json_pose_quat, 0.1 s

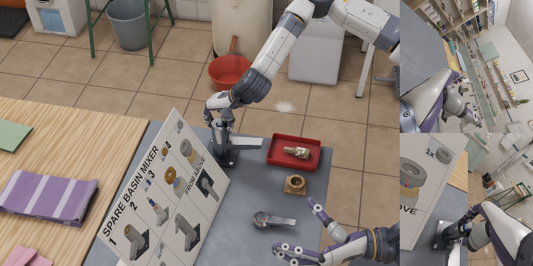R 626 -258 129, 1 0 -100, 77 -64 0, 45, tips 15 15 124, 23 75 125, 6 76 125, -10 43 56, -22 41 51. L 516 234 338, 72 -67 16, -69 -70 18, 96, tips 15 12 123, 21 -106 124, 4 -106 125, -13 -107 122, -28 -104 102. Camera 685 781 1218, 0 -68 -73, -99 8 -7
{"right": {"position": [0.626, -0.258, 0.129], "rotation": [0.000, 0.906, 0.423, 0.006], "gripper": 0.045, "thumb": [0.015, 0.015, 0.124], "index": [0.023, 0.075, 0.125], "middle": [0.006, 0.076, 0.125], "ring": [-0.010, 0.043, 0.056], "little": [-0.022, 0.041, 0.051]}, "left": {"position": [0.516, 0.234, 0.338], "rotation": [0.342, 0.624, -0.182, 0.679], "gripper": 0.096, "thumb": [0.015, 0.012, 0.123], "index": [0.021, -0.106, 0.124], "middle": [0.004, -0.106, 0.125], "ring": [-0.013, -0.107, 0.122], "little": [-0.028, -0.104, 0.102]}}

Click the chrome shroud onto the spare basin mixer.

{"right": {"position": [0.625, -0.258, 0.126], "rotation": [-0.004, 0.906, 0.424, -0.002], "gripper": 0.030, "thumb": [0.019, 0.062, 0.108], "index": [0.021, 0.050, 0.119], "middle": [0.005, 0.052, 0.117], "ring": [-0.010, 0.043, 0.055], "little": [-0.022, 0.041, 0.052]}, "left": {"position": [0.520, 0.233, 0.337], "rotation": [0.342, 0.625, -0.182, 0.678]}}
